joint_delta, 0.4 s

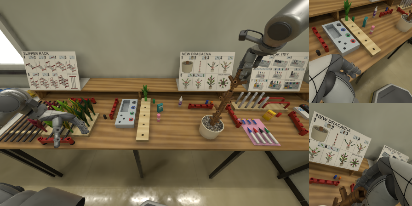R joints 93 69 -69 95 -106 84 -116, 663 -249 458, 0 1 -100, 96 -29 0, 20, tips 15 30 134, 26 67 136, 7 65 135, -12 47 60. L joints -20 60 34 131 102 -96 34, 319 428 254, -49 -50 -71, -87 19 46, 104, tips 9 10 133, 25 -112 135, 7 -113 135, -11 -113 131. Torso joints 750. Base. Camera 135 19 713, 71 16 -69, 22 -98 0

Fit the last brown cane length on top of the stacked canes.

R492499495513484495518485t497513497i498492498m500496498r500499500 B500500500
